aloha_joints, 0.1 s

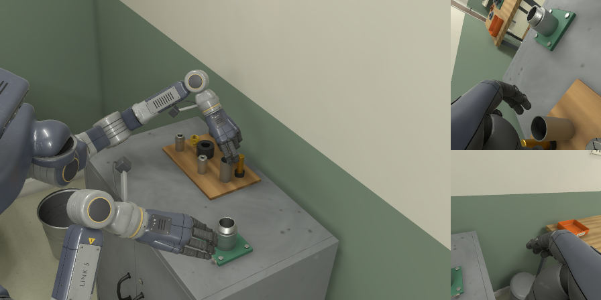R joints 29 93 -40 106 67 -97 74, 474 -39 277, 17 50 -85, 98 -2 18, 96, tips 15 -12 123, 21 106 124, 4 106 125, -13 107 122, -28 104 102. L joints 76 79 -49 69 91 -92 -71, 491 501 111, 27 19 -94, -58 82 0, 54, tips 15 -12 124, 23 -81 125, 7 -82 125, -10 -40 66, -21 -39 60. Torso joints 494. Base. Camera 630 -848 1079, -9 81 -58, 99 15 6
[1.321, 1.376, -0.854, 1.210, 1.596, -1.613, -1.238, 0.56, 0.015, -0.012, 0.124, 0.023, -0.081, 0.125, 0.007, -0.082, 0.125, -0.010, -0.040, 0.066, -0.021, -0.039, 0.060, 0.513, 1.623, -0.698, 1.852, 1.161, -1.690, 1.296, 1.00, 0.015, -0.012, 0.123, 0.021, 0.106, 0.124, 0.004, 0.106, 0.125, -0.013, 0.107, 0.122, -0.028, 0.104, 0.102, 0.494, 0.000, 0.000, 0.000]

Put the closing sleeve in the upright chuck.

[1.330, 1.333, -0.866, 1.225, 1.574, -1.595, -1.258, 0.50, 0.015, -0.018, 0.124, 0.023, -0.076, 0.125, 0.007, -0.077, 0.125, -0.010, -0.040, 0.066, -0.021, -0.039, 0.059, 0.512, 1.623, -0.698, 1.852, 1.161, -1.690, 1.296, 1.00, 0.015, -0.012, 0.123, 0.021, 0.106, 0.124, 0.004, 0.106, 0.125, -0.013, 0.107, 0.122, -0.028, 0.104, 0.102, 0.494, 0.000, 0.000, 0.000]
